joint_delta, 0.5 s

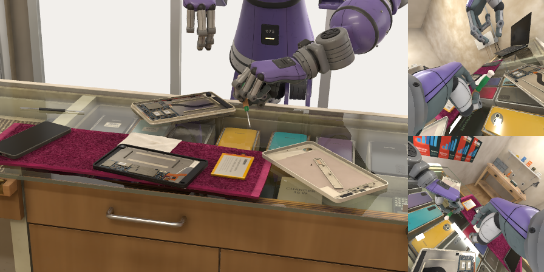R joints 142 28 -105 76 94 -60 30, 646 -80 181, 1 0 -100, 94 34 1, 21, tips 15 29 124, 23 65 125, 6 65 126, -10 41 66. L joints 125 24 -121 57 8 31 106, 694 16 65, 13 -50 -85, -59 65 -48, 2, tips 17 -34 106, 19 -56 108, 7 -45 65, -10 -42 58. Torso joints 421. Camera 1964 187 538, -90 -18 -39, -20 98 2

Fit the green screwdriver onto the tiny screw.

R502445490470505507526501t500499500i500500500m500500500r500500500 L516554500606576397613498t500497499i501504498m500500500r500500500
